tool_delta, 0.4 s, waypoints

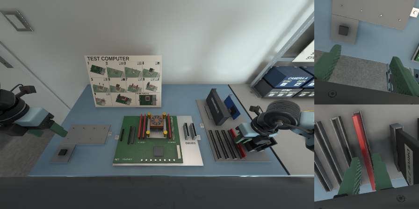R 384 478 183, 0 100 -1, 100 0 0, 20. L -375 348 159, 1 100 0, 100 -1 -1, 78. Base. Head 0 50. Camera 525, 0 77 64, 100 0 0

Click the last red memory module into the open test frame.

R501501513500501500500 L500500500 B500500500 E500500
